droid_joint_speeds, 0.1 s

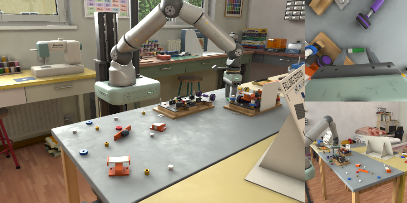R joints -15 48 36 91 -34 52 4, 485 357 24, 0 0 -100, -85 52 0, 63. Torso joints 464. Camera 1189 -623 373, -77 56 -31, 58 81 0

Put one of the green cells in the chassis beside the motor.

[-0.01, 0.00, -0.01, 0.00, 0.01, -0.01, 0.04, 0.79, 0.000]
